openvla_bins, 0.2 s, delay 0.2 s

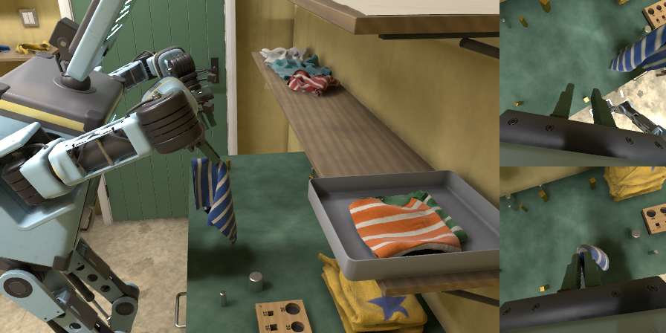R -97 -23 1120, 58 69 44, 11 47 -88, 8. L -136 -139 1336, 41 90 16, -56 39 -73, 30. Base. Camera 1600, 0 -88 -47

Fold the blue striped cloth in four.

138 139 135 128 128 128 10 129 135 131 128 128 128 69 128 128 128
